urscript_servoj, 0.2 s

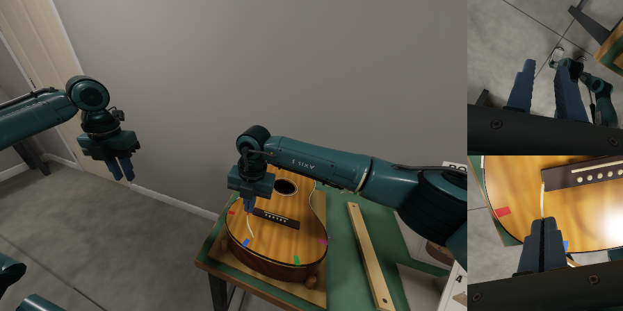R joints 86 -2 -89 74 -94 90 -101, 449 91 160, 0 0 -100, -4 -100 0, 2. L joints 87 83 -72 112 96 -104 -138, 369 411 256, 0 -1 -100, 22 -97 1, 22. Torso joints 473. Base. Camera 113 29 560, 79 26 -56, 31 -95 0
servoj([1.5011, -0.0385, -1.5447, 1.2962, -1.6488, 1.5763, -1.7674]) # right
rq_move(251) # right
servoj([1.5168, 1.4538, -1.2598, 1.9466, 1.6705, -1.8124, -2.4099]) # left
rq_move(204) # left
set_torso([0.473])
set_base([0.000, 0.000, 0.0000])

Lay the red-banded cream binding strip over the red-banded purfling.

servoj([1.5012, -0.0378, -1.5446, 1.2974, -1.6488, 1.5764, -1.7668]) # right
rq_move(255) # right
servoj([1.5171, 1.4542, -1.2595, 1.9478, 1.6707, -1.8122, -2.4091]) # left
set_base([0.004, 0.025, -0.0238])
